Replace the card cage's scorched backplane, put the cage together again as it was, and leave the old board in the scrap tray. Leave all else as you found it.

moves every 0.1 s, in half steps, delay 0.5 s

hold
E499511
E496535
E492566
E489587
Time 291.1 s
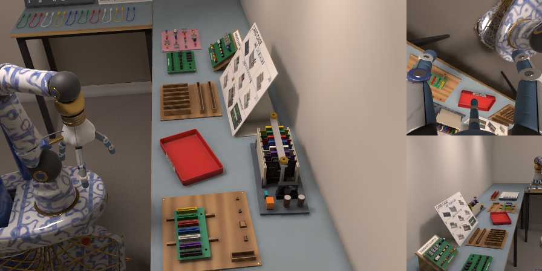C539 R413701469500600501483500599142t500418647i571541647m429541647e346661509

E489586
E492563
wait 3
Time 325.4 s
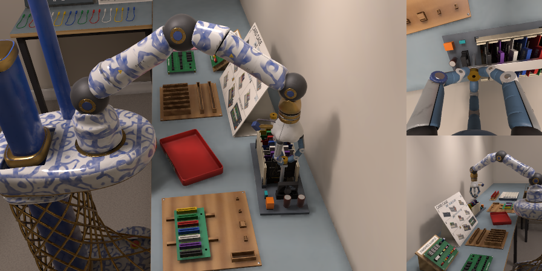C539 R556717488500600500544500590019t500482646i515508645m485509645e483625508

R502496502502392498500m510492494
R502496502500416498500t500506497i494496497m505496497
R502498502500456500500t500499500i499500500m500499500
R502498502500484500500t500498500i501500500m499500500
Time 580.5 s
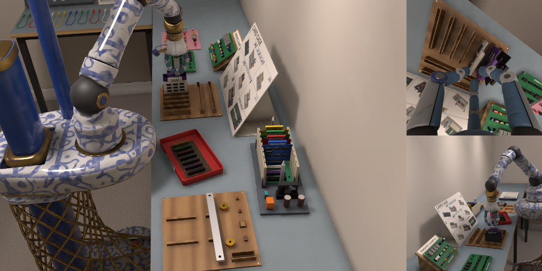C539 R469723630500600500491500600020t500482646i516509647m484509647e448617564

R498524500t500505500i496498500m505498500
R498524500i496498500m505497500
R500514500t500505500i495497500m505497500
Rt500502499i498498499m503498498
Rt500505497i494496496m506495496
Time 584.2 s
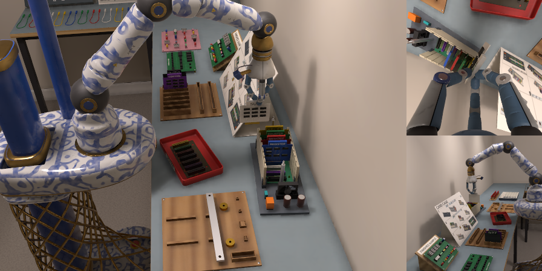C539 R544696531499600495498505600005t500487646i507506644m494506645e470609517

R516532477
R505528492
R500516500
Ri493493495m506493495
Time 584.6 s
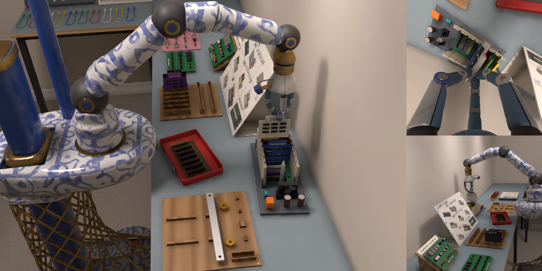C539 R557700515498600494498506600005t500487646i507506644m494506645e479619511

hold
hold
hold
R498504500500498502500
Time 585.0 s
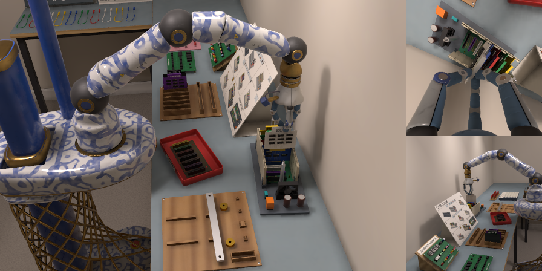C539 R559706512499600493499507600005t500487646i507506644m494506645e482622510

R498508500500498504500
R498512498500498504500
R498512500
R498510500e503502508
R500510500
R500500500
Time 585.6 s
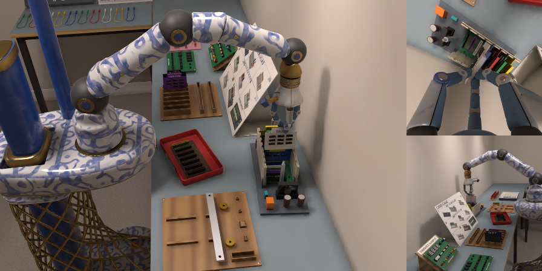C539 R559706512499600493499507600005t500487646i507506644m494506644e482622510

hold
hold
hold
hold
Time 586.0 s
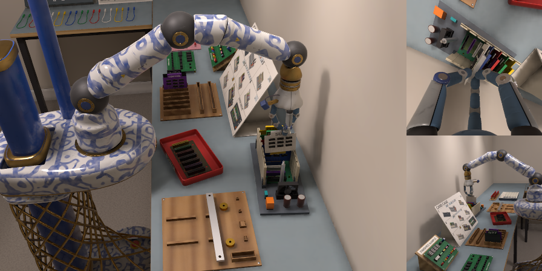C539 R559708512497600493498507600005t500487646i507506644m494506644e483623511

Rm505493496
R500498500
R500490500
R500480500
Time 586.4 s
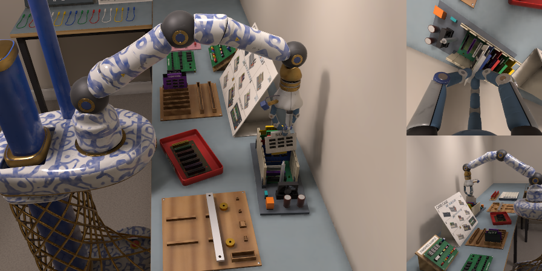C539 R559708511497600493498507600004t500487646i507506644m494506644e483623511

R500480500
R500488500
hold
hold
R500500500
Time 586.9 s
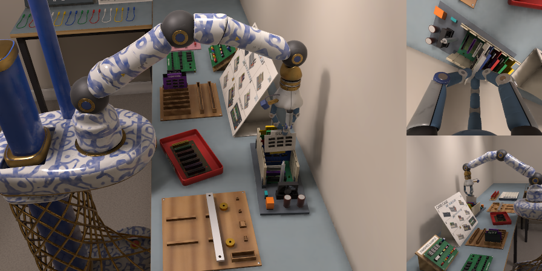C539 R559706511497600493498507600005t500487646i507506644m494506644e482622511

R500504500
R502508500498502502500
R502510498496504502500
R502512498i494492495m504492496
R500512500498502500500
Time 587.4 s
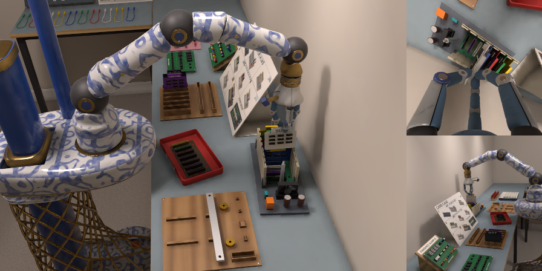C539 R559705511497600493498507600005t500487646i507506644m494506644e482622511

R500512500i493494496m507494496
R500510500
R498512500
R500498500
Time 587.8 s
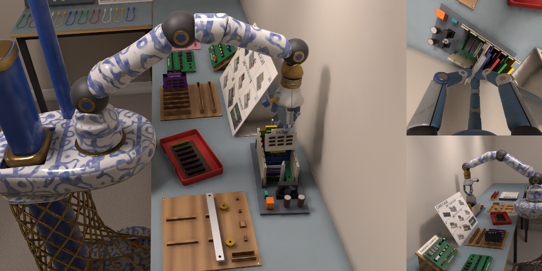C539 R559707511496600491500509600004t500487646i507506644m494506644e483624512

hold
hold
hold
hold
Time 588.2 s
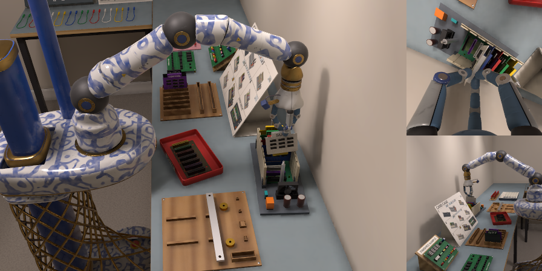C539 R559709511496600491500509600004t500487646i507506645m494506644e484624512

hold
R498490500
R498482500
R500478500
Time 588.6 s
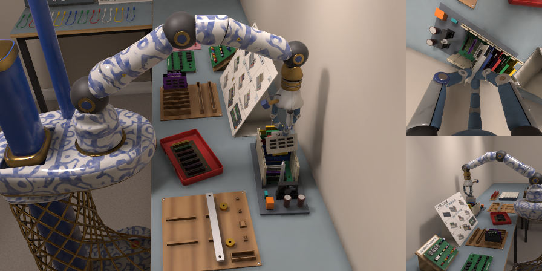C539 R559708511496600491500509600004t500487646i507506645m494506644e483624512

R502482500
R500488500
hold
hold
Rt500509496m507493495
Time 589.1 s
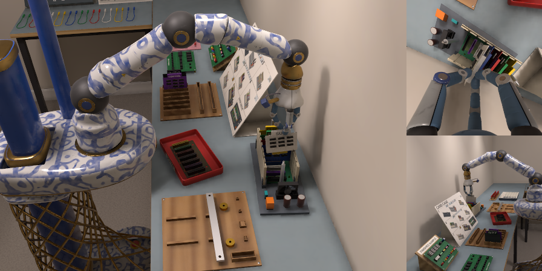C539 R559706511496600491500509600004t500487646i507506645m494506645e483623512

hold
R502504498499500506500
R502508498501500512500
R502514498501500514500
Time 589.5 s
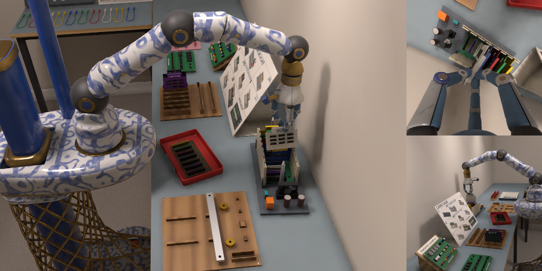C539 R559704511496600491500509600004t500487646i507506645m494506645e483623512

R500512498501500514500
R500512500501500512500
R500512500
R500512500
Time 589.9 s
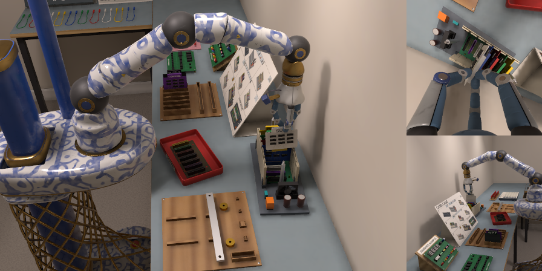C539 R559705511492599491500509600004t500486646i507506645m494506644e485626512

R498510500
R500512500
R500512500
R500510500
